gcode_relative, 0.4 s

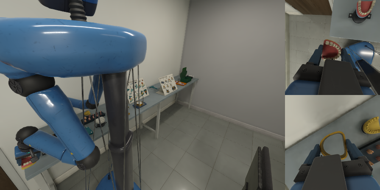R 610 -285 949, 28 -31 -91, -74 -67 0, 86. L 344 223 1019, 42 1 -91, -50 -83 -24, 62. Base. Camera -374 491 1622, 22 -88 -41, -97 -25 1

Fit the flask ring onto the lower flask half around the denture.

T1 G91 G1 X-77.8 Y18.5 Z20.8 A3.9 B-1.7 C4.1 S76.0
T2 G91 G1 X0.0 Y0.0 Z0.0 A0.0 B0.0 C0.0 S57.3
